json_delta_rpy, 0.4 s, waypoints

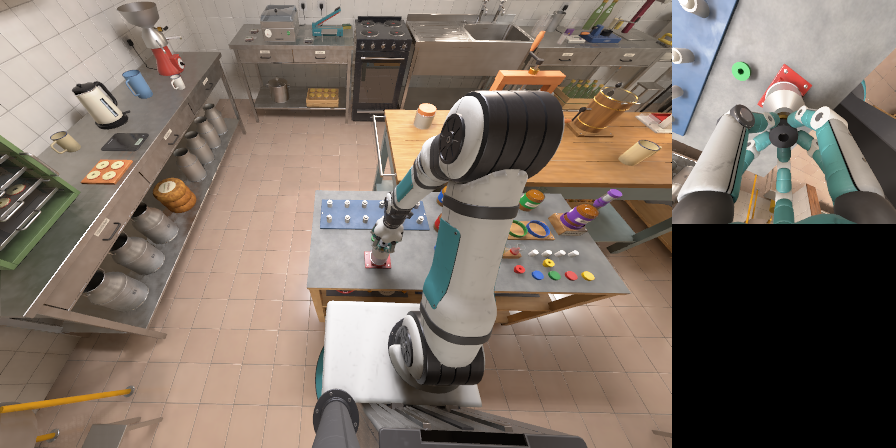R 445 14 149, 0 0 -100, -95 30 0, 28, tips 0 -22 146, 20 -7 146, 13 18 146, -13 18 146, -22 -7 146. Base. Camera 13 190 929, 55 2 -83, 3 -100 0

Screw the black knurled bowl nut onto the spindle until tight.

{"arm": {"position": {"x": 0.0, "y": -1.0, "z": 0.1}, "rotation": {"roll": -0.1, "pitch": 0.0, "yaw": -48.9}, "grip": 0.08, "thumb": {"thumb_x": 0.0, "thumb_y": 12.1, "thumb_z": -5.1}, "index": {"index_x": -17.0, "index_y": 7.0, "index_z": -9.0}, "middle": {"middle_x": -10.0, "middle_y": -15.0, "middle_z": -9.0}, "ring": {"ring_x": 9.1, "ring_y": -13.9, "ring_z": -8.0}, "little": {"little_x": 17.2, "little_y": 4.2, "little_z": -9.0}}, "base": {"forward": 0.1, "left": 0.0, "turn_left": 0.0}}
